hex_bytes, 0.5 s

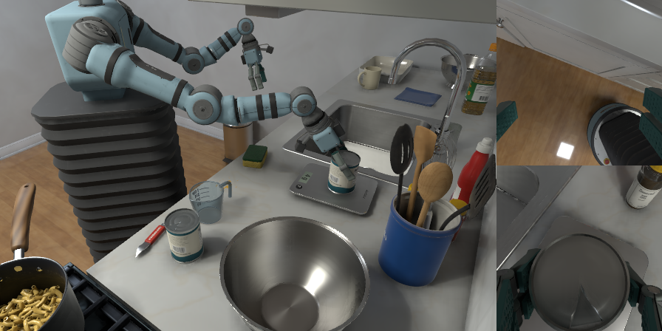R 258 506 755, 57 82 -3, -5 0 -100, 77. L 44 469 1303, 26 95 -17, -24 -11 -97, 120. Camera 596, -1 55 83, 100 2 0

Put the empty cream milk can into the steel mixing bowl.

800800800800800800303800800800800800800000
